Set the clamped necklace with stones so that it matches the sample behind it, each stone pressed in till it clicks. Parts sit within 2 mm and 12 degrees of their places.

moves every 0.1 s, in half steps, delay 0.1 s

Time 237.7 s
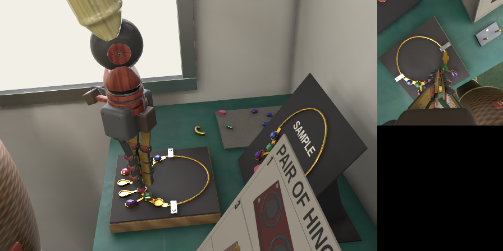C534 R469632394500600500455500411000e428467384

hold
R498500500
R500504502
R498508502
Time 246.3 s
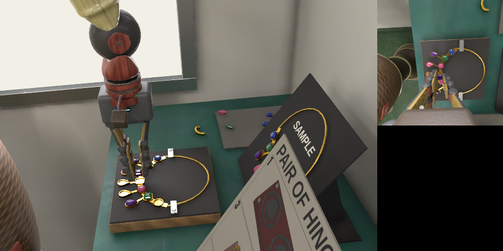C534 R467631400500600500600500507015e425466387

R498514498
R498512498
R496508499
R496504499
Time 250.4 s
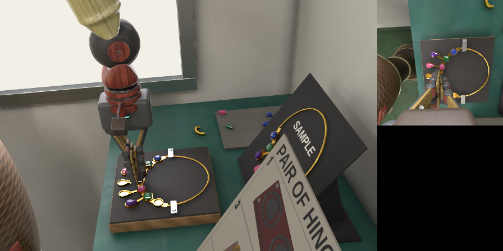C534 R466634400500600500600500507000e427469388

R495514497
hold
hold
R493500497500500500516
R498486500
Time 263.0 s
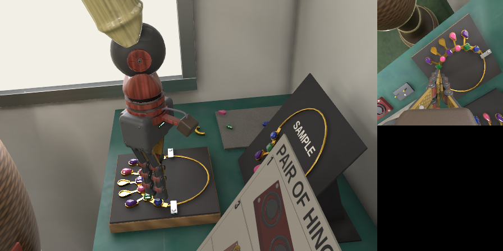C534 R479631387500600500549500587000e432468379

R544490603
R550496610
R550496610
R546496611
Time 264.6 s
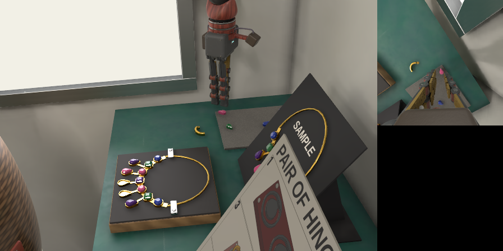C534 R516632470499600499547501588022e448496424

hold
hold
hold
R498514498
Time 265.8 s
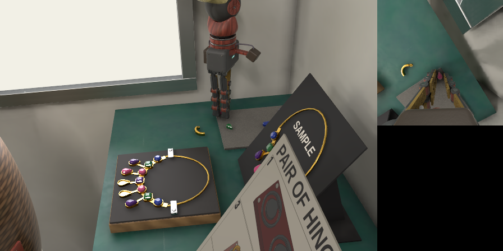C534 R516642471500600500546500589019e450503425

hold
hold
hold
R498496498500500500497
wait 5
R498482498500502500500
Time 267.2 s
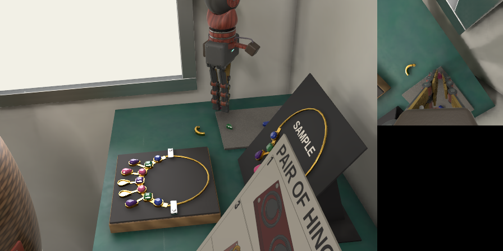C534 R515636470500600500555500584013e448498424

R443468421500580500500
R436486408500586500500
R433492406500586502500
R433498406498586502500
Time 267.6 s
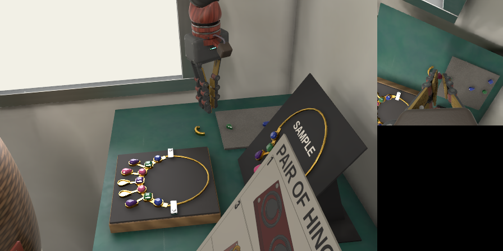C534 R505628455501600500591499541013e441484415

R433498406498586502500
R434496408498586500500
R433496406498586500500
R433496406498586502500
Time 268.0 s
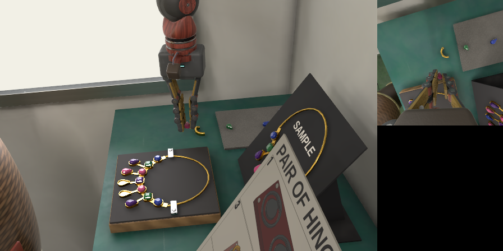C534 R491628435501600501598500478013e434475404

R433498406498586502500
R434496408498586500500
R433496406498586500500
R433496406498586500500
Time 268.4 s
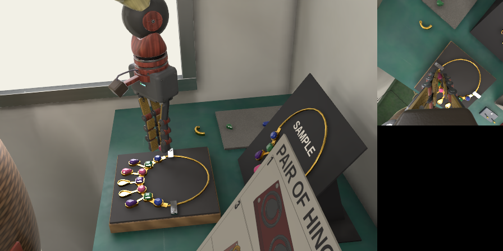C534 R477628415500600500565500424013e428468394

R436498410498584500500
R444502425498572500500
R456504440498556500500
R473506461498538502500
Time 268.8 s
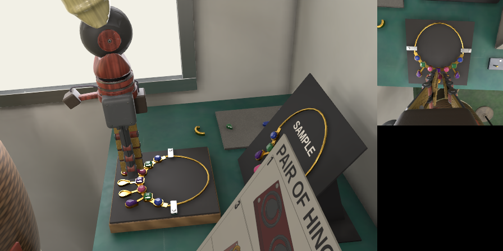C534 R463629396501600500510500400013e421464384

R485506479500522500500
R493504489500510500500
R495498497
R498496498498500500500
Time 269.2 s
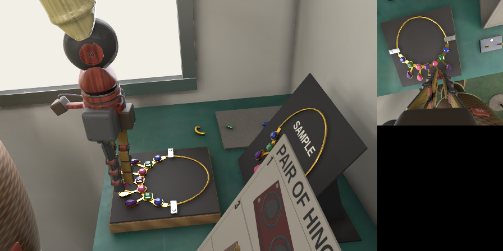C534 R460630391500600500490500401013e421464382

hold
hold
hold
hold
hold
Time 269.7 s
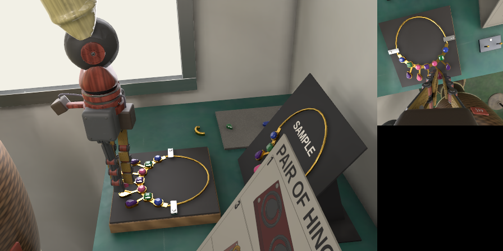C534 R460630391500600500490500401013e421464382

R500498500
hold
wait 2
R496504499
R496512499
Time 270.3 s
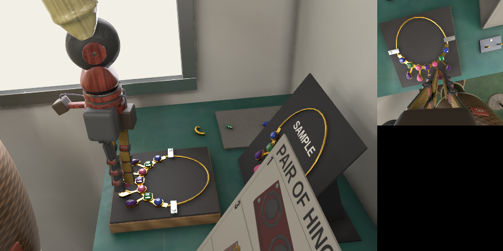C534 R460631391500600499490499401013e421464382

R498516500
R498512500
R498508498
R498504498
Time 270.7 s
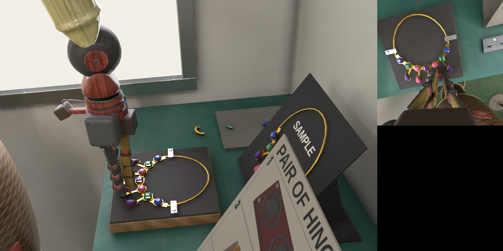C534 R460634391500600499490499401013e424467383

R498502498
R498500498
hold
hold
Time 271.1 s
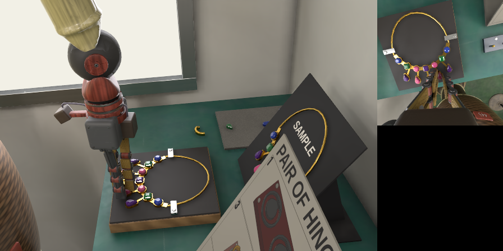C534 R460635391500600500490500401013e425467383

R498498498500500500505
hold
hold
hold
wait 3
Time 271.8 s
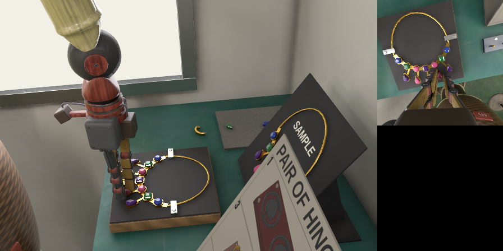C534 R460635391500600500490500401018e425467383

hold
hold
hold
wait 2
R498496498
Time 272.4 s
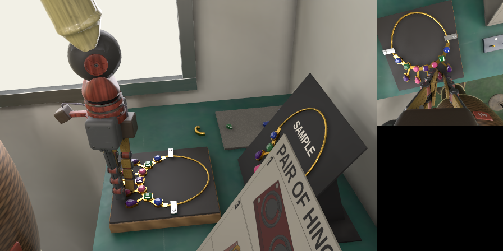C534 R460635391500600499490499401017e425467383

hold
R500490500
R500480502
R498478502502500500482
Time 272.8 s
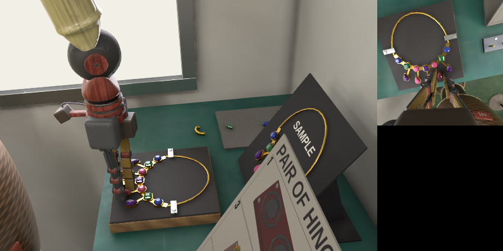C534 R460635391500600499490499401018e425467383

hold
R498496498500500500500
hold
hold
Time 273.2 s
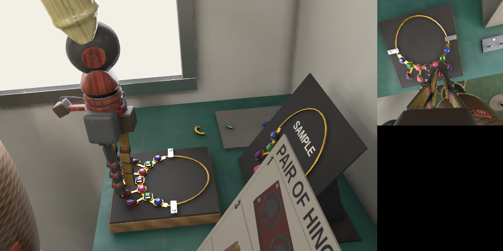C534 R460632391500600500490500401014e423465382

hold
hold
hold
R498500498
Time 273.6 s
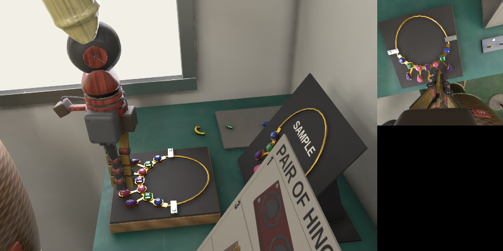C534 R460632391500600500490500401000e423465383

R498506500
R498510502
R498512500
R498510498
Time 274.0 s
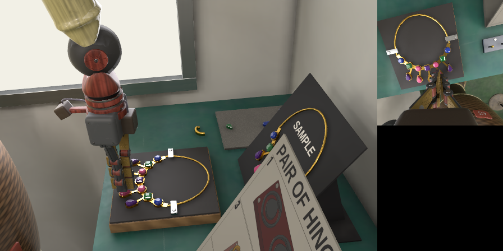C534 R460634392500600500490500401000e424467383

R498512498
R498514498
hold
hold
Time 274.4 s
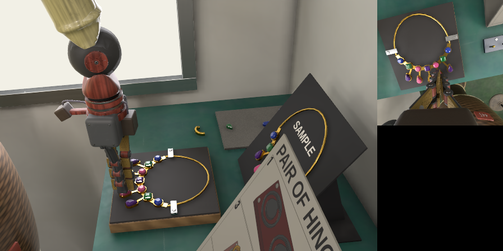C534 R460634392500600500490500401000e425467383

hold
R496500499500500500516
R500486502
R520472516502494500500
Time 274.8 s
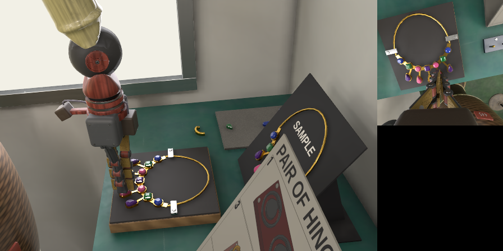C534 R460634392500600499490499401000e425467383

R543464533502486500500
R565474551500482500500
R583488565500480500500
R590498570500480500500
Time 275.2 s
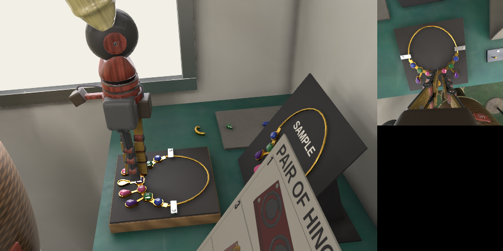C534 R469629398500600500498500400014e425466386

R590498570502480500500
R587496568502478498500
R587494566502478498500
R587496568502478498500
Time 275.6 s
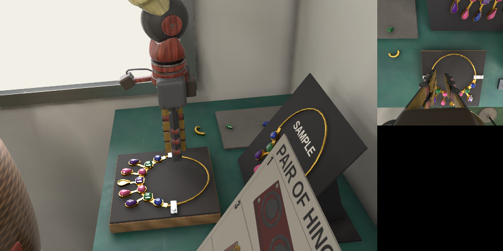C534 R489629414499600499514499401022e434472394

R589496568502480498500
R590498570502480500500
R590496570502478500500
R587496568502478498500
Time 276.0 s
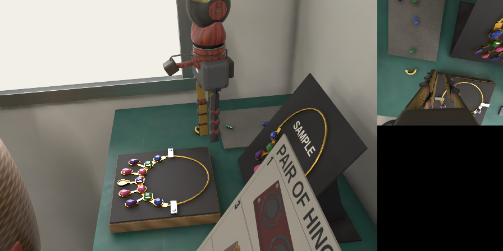C534 R508629429499600499529500404022e444481402

R587496568502478498500
R587496568502480498500
R587500566502480498500
R572506555502482498500
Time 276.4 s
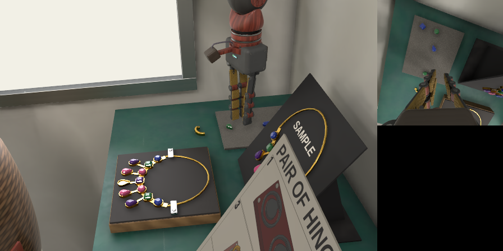C534 R528629444499600499544500410022e454494409

R553512541502486498500
R530514524502490498500
R512512509
R500508500502498498500
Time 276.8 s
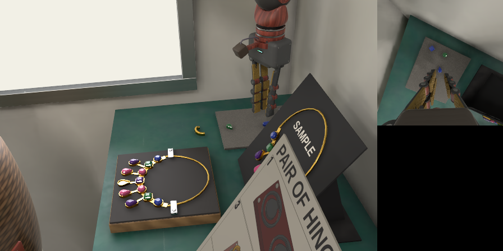C534 R541632454499600499554500416022e461506415

hold
R498496498
hold
R498500498
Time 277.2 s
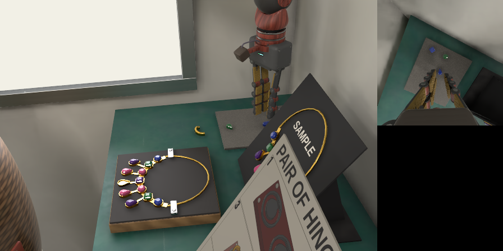C534 R541633454500600500554500416022e461507415

R498512498500502500500
R498526498500504500500
R498532498
R498526498
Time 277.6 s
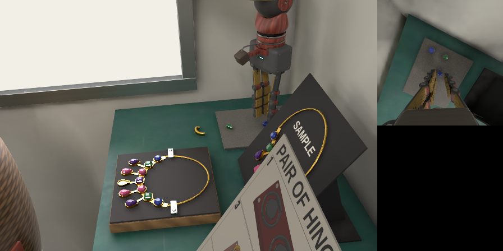C534 R542637454500600499553500415022e462510415

R498516498
R495506497502500500488
Re513510505
R498496498
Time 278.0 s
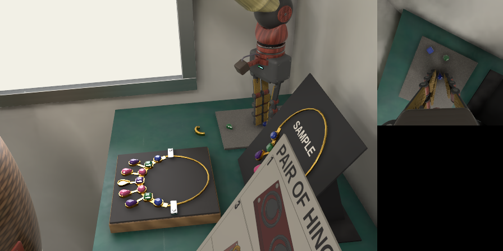C534 R542642454500600500553500415022e463512415

hold
hold
hold
hold
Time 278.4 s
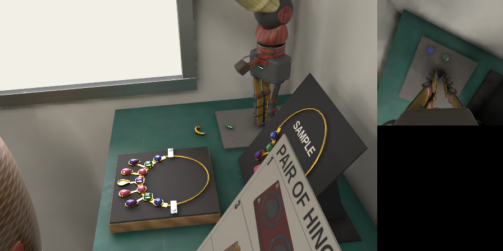C534 R542642454500600500553500415013e463512416

R498496498500500498497
hold
hold
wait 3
R496484499
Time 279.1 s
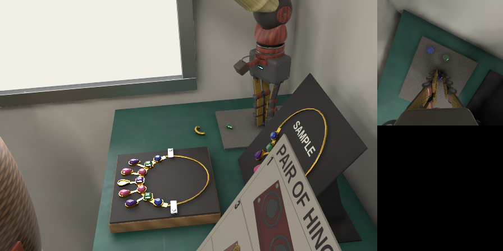C534 R542642454500600500553500415013e463512416

R495468497500502500500
R485444489500506500500
R468434478500510500500
R440446460500512500500
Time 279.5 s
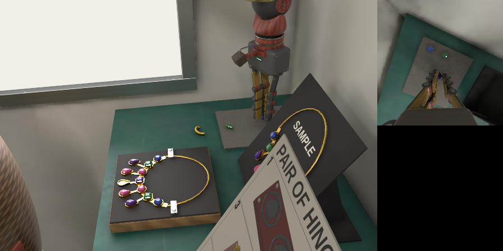C534 R540634453500600500550500414013e461507415

R416468445500514502500
R403484436500514502500
R403492436498514500500
R401498436498516500500
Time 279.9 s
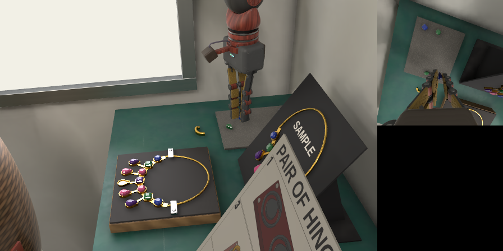C534 R522628441501600501541500409013e452490408

R401498436498516502500
R401496434498516502500
R401496434500516502500
R401496436500514502500
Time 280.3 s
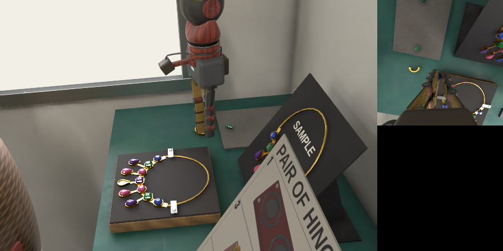C534 R501629428501600500530500405013e441478402

R403496436498514502500
R403496436498514502500
R403498436498516500500
R403498436498516500500
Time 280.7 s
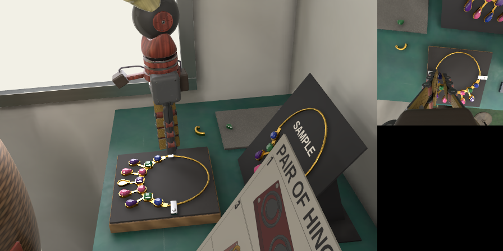C534 R481628414501600500520500402013e431470395

R403498436498514502500
R418498445500512502500
R437502459500510500500
R459506472498506500500
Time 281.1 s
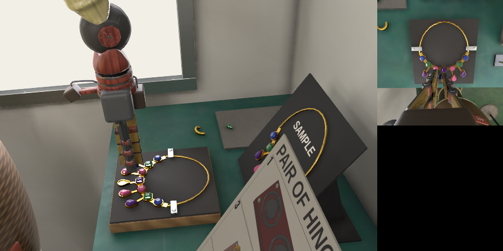C534 R462629402501600501509501400013e422464388

R476508485498504502500
hold
hold
R498496498
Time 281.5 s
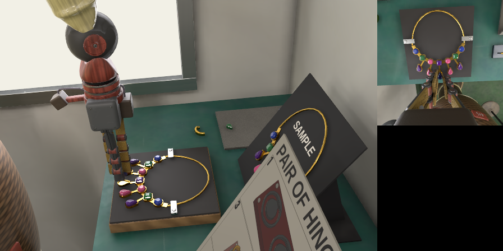C534 R458630399500600500507500400013e421464387

hold
hold
hold
R500506500
R500514498
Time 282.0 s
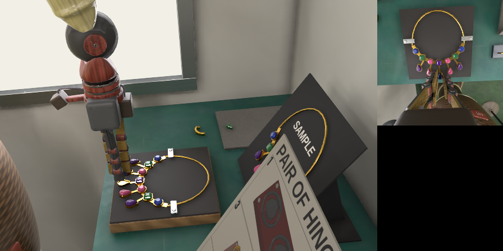C534 R458630399500600500507500400013e421464387

R498516498
R498510498
R498506500
R498504498
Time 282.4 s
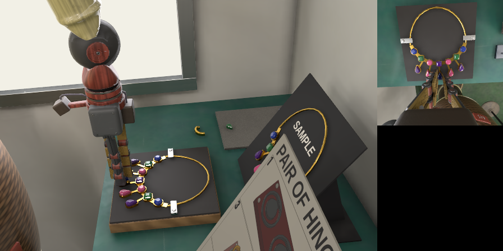C534 R458634399499600500507500400013e424466388

R498504498
R498502498
hold
hold
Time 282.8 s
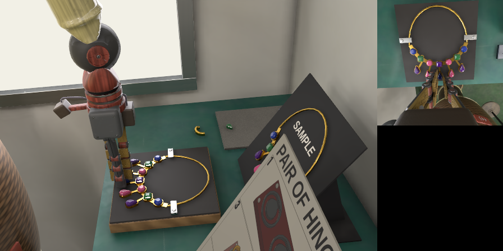C534 R458635399500600500507500400013e425467388

R498498498500500500505
hold
hold
hold
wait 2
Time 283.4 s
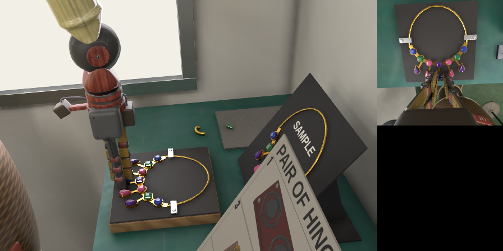C534 R458635399500600500507500400017e425467388

hold
hold
hold
hold
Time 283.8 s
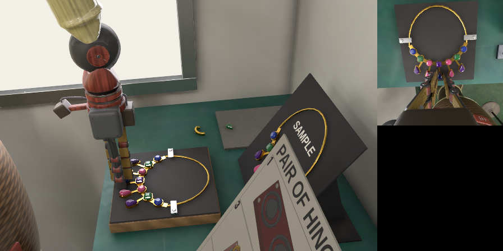C534 R458635399500600500507500400017e425467388

R498496498
hold
R498490500
R498480502
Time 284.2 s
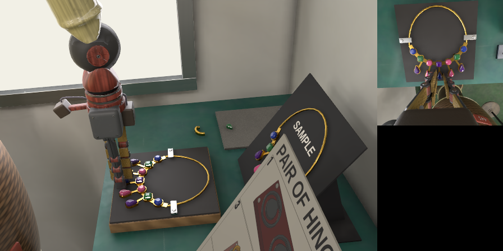C534 R458635399499600500507500400018e424467388

R498480502500500498482
R498488500
hold
hold
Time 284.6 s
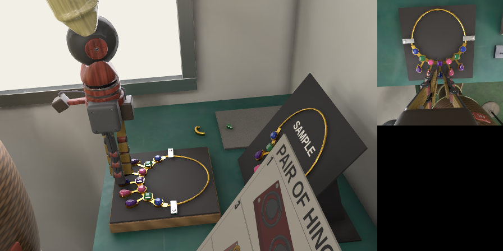C534 R458632399500600500507500400018e422465388

hold
hold
hold
hold
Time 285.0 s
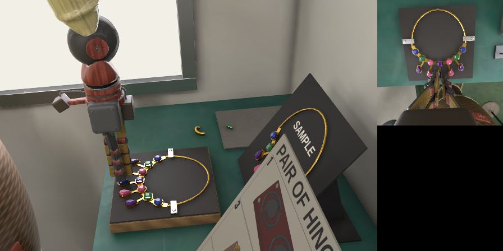C534 R458632399500600500507500400001e422465388

R498500500
R498504500
R498510500
R498512500
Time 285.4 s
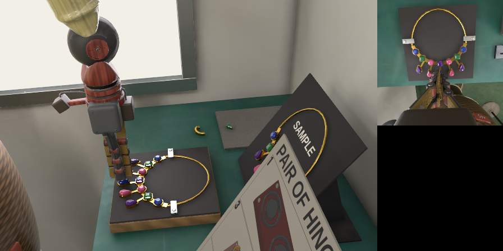C534 R458633400500600500507499400000e423466388

R498510498
R496512499
R496514499
hold
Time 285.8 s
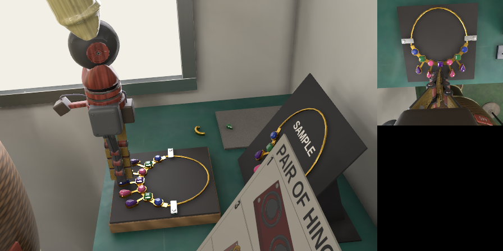C534 R458634400501600499507499400000e424467388

hold
hold
R496506499
R496498499502500502540
R496480499502500500540
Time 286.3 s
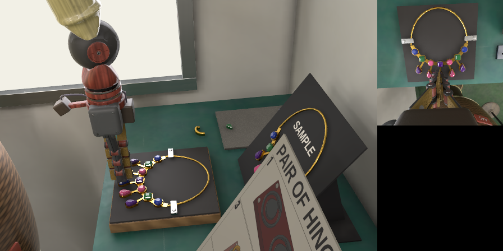C534 R458634400500600499507499400000e424467389

R496460499503500495540
R498442498505500487540
R498436498506500480540
R498434498508500480540
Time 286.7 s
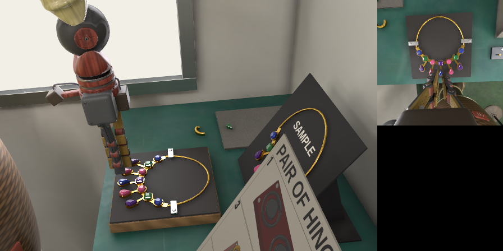C534 R458626400507600502507502400013e416462386

R500436500508500480540
R502436500507500478540
R502436500507500478540
R500444500506500482540
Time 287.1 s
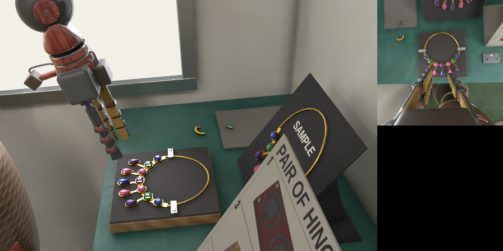C534 R458612400523597508508506400048e399453379

R500456498505500487540e454484486
R500472500504500491540e469492491
R500482500501500494540e478498493
R498492498500500498540e487502497
